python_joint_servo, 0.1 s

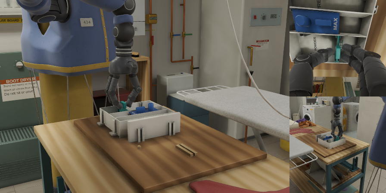R joints 114 43 -123 126 -69 5 -83, 608 -240 100, -1 -4 -100, -31 -95 4, 21, tips 0 -23 176, 15 21 178, -15 21 178. Torso joints 662. Camera 1494 -1053 429, -67 70 -25, 73 69 -1
arm.servo_j([1.992, 0.748, -2.153, 2.200, -1.207, 0.082, -1.446])
arm.gripper.move(0.021)
arm.move_thumb(0.000, -0.023, 0.176)
arm.move_index(0.015, 0.021, 0.178)
arm.move_middle(-0.015, 0.021, 0.178)
torso.move(0.662)

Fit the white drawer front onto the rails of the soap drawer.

arm.servo_j([2.003, 0.751, -2.146, 2.203, -1.216, 0.095, -1.445])
arm.gripper.move(0.022)
